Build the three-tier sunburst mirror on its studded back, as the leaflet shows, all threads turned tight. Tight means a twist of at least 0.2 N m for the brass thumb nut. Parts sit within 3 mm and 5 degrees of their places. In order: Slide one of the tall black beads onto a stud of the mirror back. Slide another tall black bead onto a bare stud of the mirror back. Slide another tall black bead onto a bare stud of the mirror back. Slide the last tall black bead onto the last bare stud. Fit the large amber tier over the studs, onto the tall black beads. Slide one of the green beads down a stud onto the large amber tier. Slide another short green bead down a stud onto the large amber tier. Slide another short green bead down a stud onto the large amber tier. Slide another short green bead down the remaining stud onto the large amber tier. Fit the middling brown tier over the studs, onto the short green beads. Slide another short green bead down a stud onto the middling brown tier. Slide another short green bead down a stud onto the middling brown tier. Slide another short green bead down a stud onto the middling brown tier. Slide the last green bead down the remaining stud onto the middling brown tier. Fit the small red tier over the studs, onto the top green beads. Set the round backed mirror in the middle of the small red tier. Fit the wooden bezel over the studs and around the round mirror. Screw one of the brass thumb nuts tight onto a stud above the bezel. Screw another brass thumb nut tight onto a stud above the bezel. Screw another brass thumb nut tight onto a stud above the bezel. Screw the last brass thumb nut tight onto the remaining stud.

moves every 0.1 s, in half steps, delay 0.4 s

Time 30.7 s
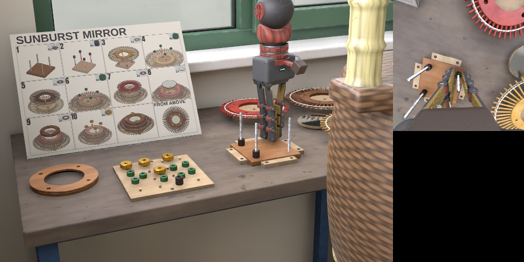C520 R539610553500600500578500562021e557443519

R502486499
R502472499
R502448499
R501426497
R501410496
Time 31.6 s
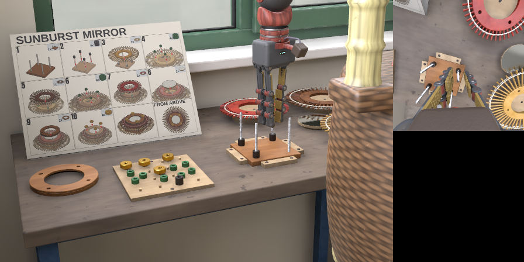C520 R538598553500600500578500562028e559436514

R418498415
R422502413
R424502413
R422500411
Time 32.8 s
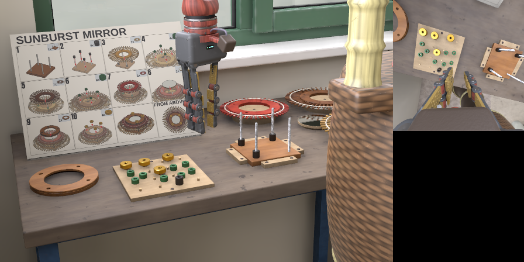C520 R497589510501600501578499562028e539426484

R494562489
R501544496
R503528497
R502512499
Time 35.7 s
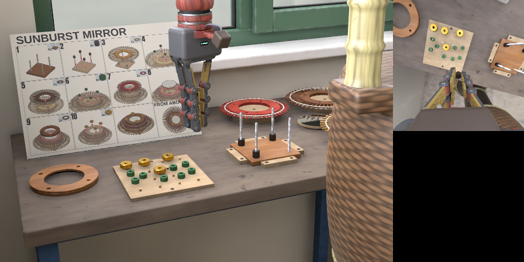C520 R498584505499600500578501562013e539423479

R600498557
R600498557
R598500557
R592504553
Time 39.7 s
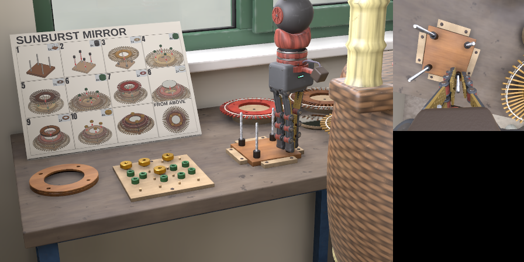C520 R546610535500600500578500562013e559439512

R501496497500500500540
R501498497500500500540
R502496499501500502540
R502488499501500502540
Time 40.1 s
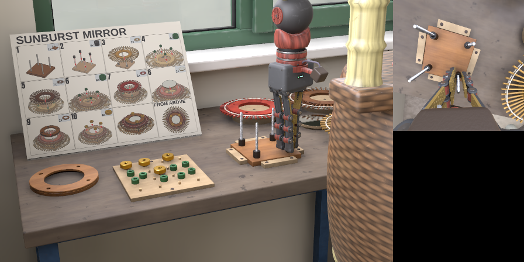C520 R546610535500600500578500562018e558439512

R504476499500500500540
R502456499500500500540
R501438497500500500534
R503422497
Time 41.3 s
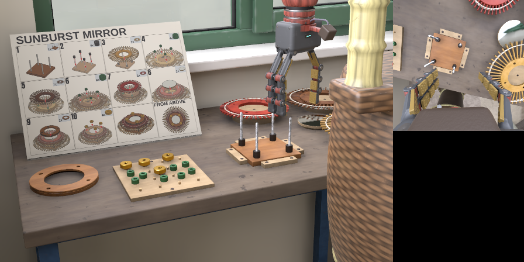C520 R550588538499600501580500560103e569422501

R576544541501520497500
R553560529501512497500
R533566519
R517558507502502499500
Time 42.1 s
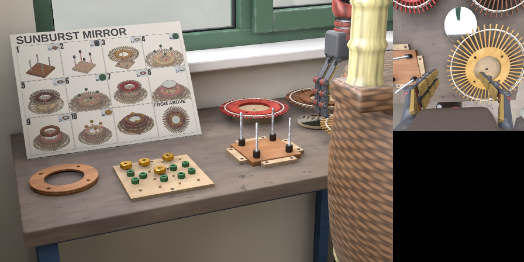C520 R580600556500600499594501535103e585433518

R502498499
R502502499
R502504499
R503504497
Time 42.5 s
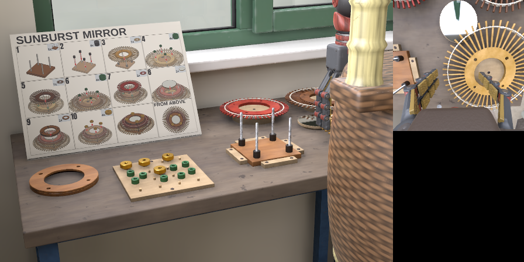C520 R581605556500600500594500535103e586437521

R503504497
R501506497
R501508497
R501508497
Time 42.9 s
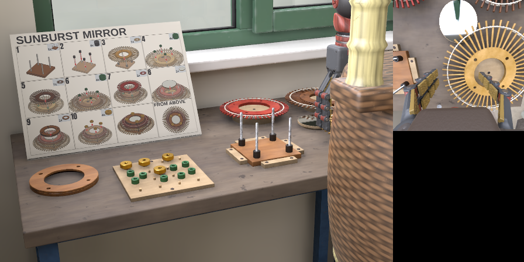C520 R581606556500600500594500535103e585438522

R501510497
R501510497
R501508497
R500508500
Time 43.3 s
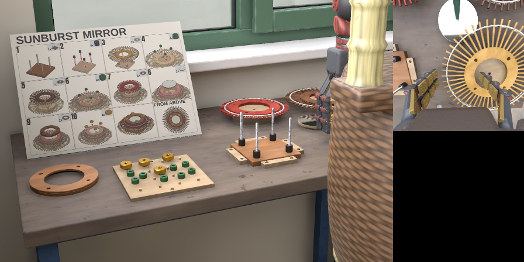C520 R581607556500600500594500535103e586439523

R501496497
R499496498
hold
hold
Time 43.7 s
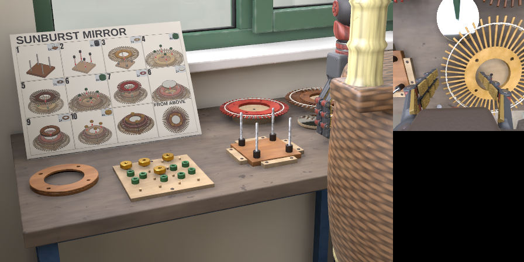C520 R581610556500600500594500535103e585441524

hold
hold
R502494499
R502492499
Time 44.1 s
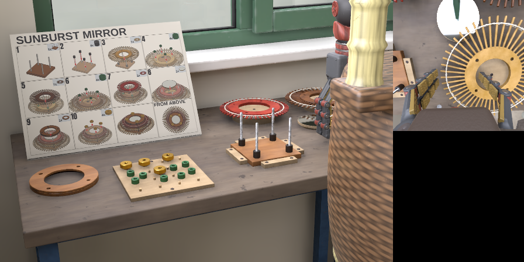C520 R581610556500600500594500535103e585441524

R500492500
hold
R501496497
hold
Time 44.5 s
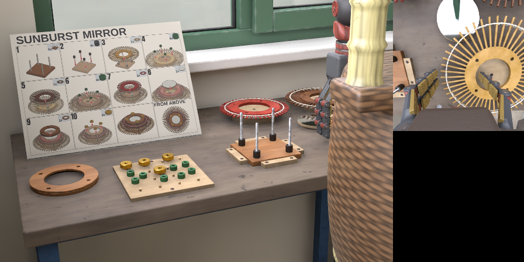C520 R581610556500600500594500535103e585441524

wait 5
R501498497500500500472
hold
hold
R499496498
hold
hold
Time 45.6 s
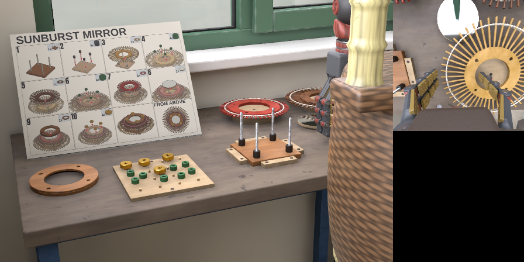C520 R581609556500600500594500535103e585440524

hold
hold
hold
hold
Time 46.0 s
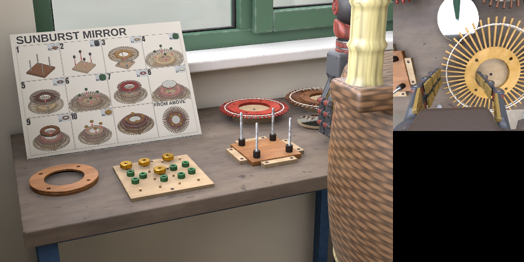C520 R581609556500600500594500535087e585440524

R501492497
R501480497
R502460499
R501440497
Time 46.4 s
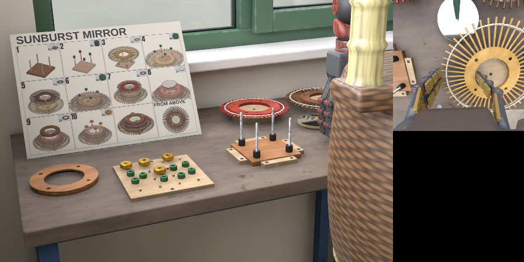C520 R581609556500600500594500535086e585440524

R490422495
R471412488
R446422481
R420448473
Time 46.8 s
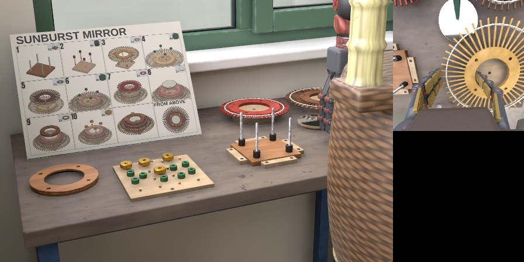C520 R581607556500600500594500535086e586437521

R402474468
R397490465
R397496465
R396498464
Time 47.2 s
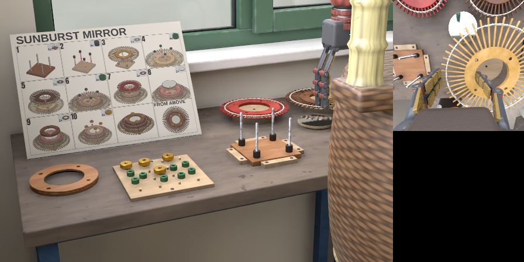C520 R576590554500600501594500535086e583425510

R396498464
R396498464
R396496464
R396496464
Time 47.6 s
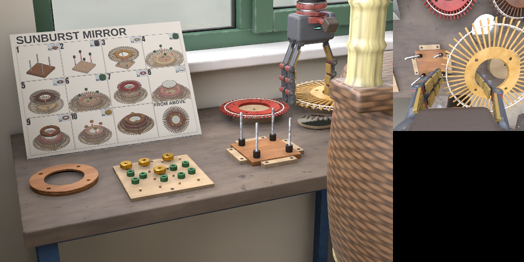C520 R555587547501600500594499535086e571423505

R399498465
R408502466
R427510475
R459522484
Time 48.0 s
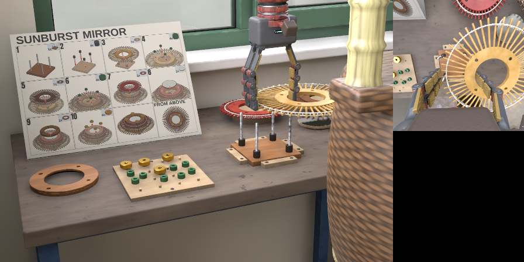C520 R534587540501600500594499535086e559423500

R485522492
R499512498
R502500499
hold
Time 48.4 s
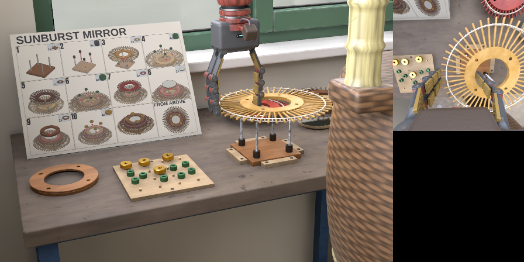C520 R515588534501600500594499535086e549426497

hold
hold
R504500499500498500500
R504502499
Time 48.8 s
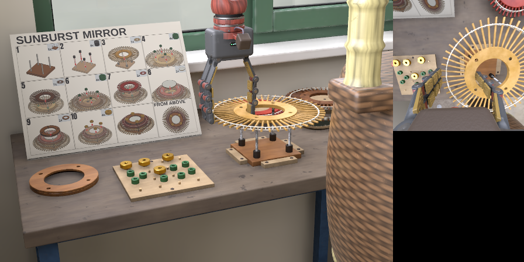C520 R513591533500600500594500535086e546428498

R503506497
R501506497
R502508499
R502506499
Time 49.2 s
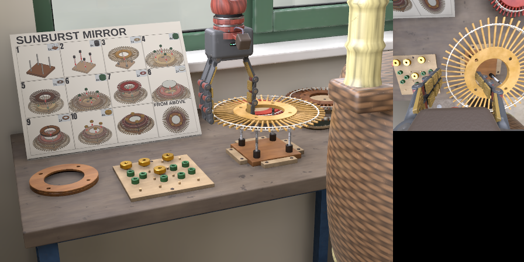C520 R513591533500600500594500535086e546428498

hold
hold
R503496497
R503496497
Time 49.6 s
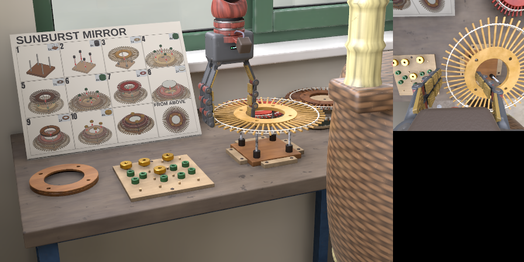C520 R513593533500600500593500536086e545430499

hold
R502498499
R502508499
R502522499
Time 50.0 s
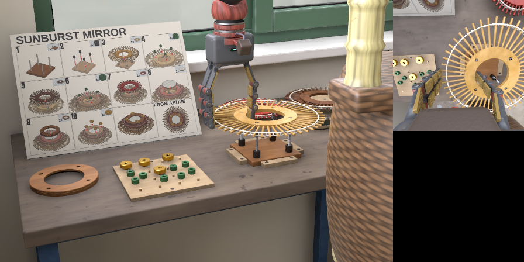C520 R513594533500600500593500536086e545430499

R503536497
R503542497
R504542499
R502536499
R502526499
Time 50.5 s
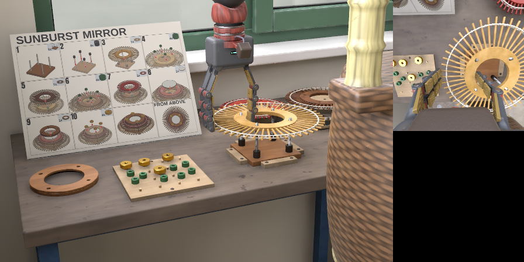C520 R513596533500600500593500536086e544432500

R501514497
R503504497
hold
hold
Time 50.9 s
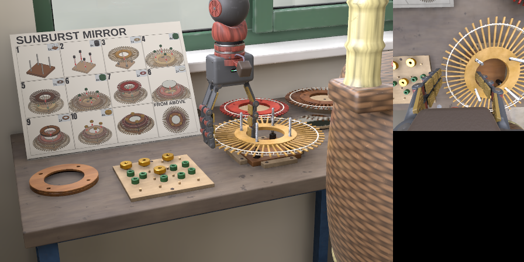C520 R513606533500600500593500536086e541439504

R502498499500500500525
hold
hold
hold
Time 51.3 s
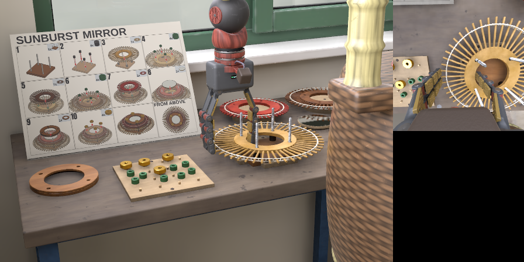C520 R513608533500600500593500536086e540441505

hold
hold
hold
hold
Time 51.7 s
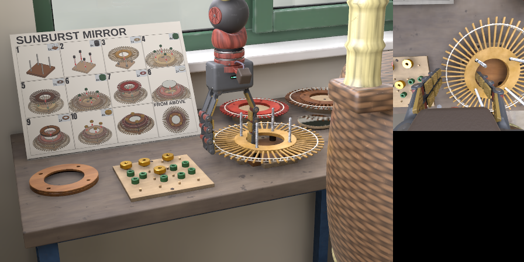C520 R513608533500600500593500536090e540441505

hold
hold
R502482499500500500460
R502464499500500500460
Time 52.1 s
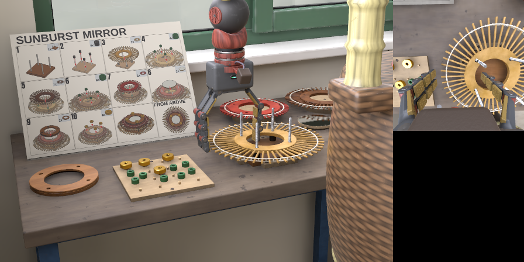C520 R513608533500600500593500536112e540441505

R502438499500500500460
R501422497
R494414495500500500460
R482420489500500500460
R450448476500498500460
R420478465499496498460
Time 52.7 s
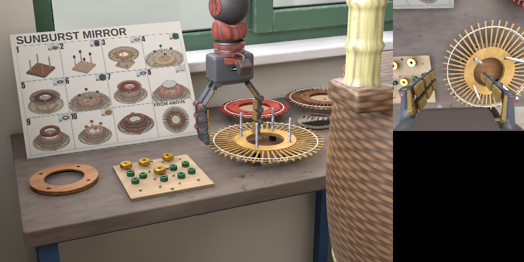C520 R513602533500600500593500536109e542436502

R402500455499496498460
R398502457500496500460
R404500455499494503500
R406500454499494503500
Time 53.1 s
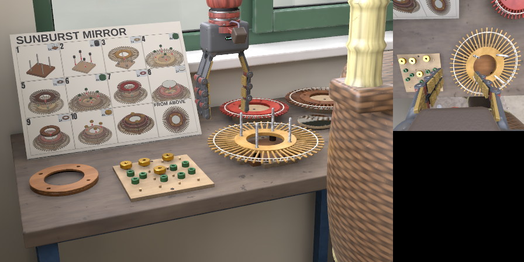C520 R508587531499600501593501536077e546426494

R406502456499494503500
R407510458
R415528462499496503500
R427546467501496502500
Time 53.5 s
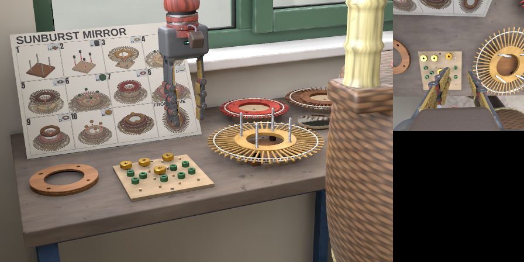C520 R487588522501600501592499539040e534430489

R450566476501496502500
R470574484
R489566493499498503500
R499550498
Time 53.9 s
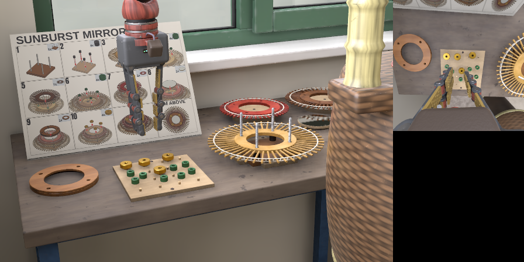C520 R470590514501600500591499542027e523436484

R504536499
R504524499
R502510499
hold
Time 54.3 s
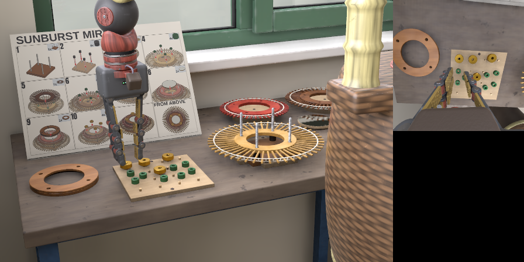C520 R460605509501600500590499544027e514448485

hold
hold
hold
hold
